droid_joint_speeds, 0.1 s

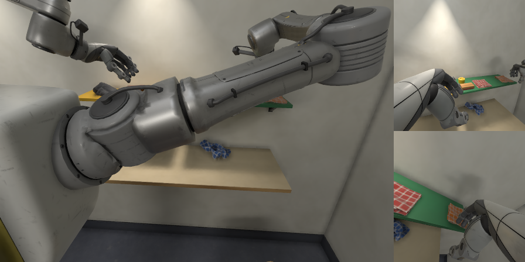R joints 112 101 -104 88 -100 58 -143, 612 -583 447, 14 -12 -98, 89 -42 18, 54, tips 13 16 134, 25 86 136, 6 86 135, -12 86 131. L joints 137 51 -94 126 -118 48 -40, 460 -105 507, 18 -65 -74, -97 2 -25, 42, tips 14 -22 134, 25 -80 136, 6 -80 135, -11 -80 131. Torso joints 785. Base. Camera -218 -364 622, 91 4 -42, 5 -100 2

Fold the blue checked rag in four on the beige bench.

[0.02, 0.03, 0.01, 0.04, -0.02, 0.02, 0.01, 0.48, 0.000, 0.000, 0.000, 0.000, 0.000, 0.000, 0.000, 0.000, 0.000, 0.000, 0.000, 0.000, 0.02, 0.01, 0.01, 0.03, 0.00, 0.02, 0.02, 0.59, 0.000, 0.000, 0.000, 0.000, 0.000, 0.000, 0.000, 0.000, 0.000, 0.000, 0.000, 0.000, 0.000, -0.088, 0.001, 0.00]
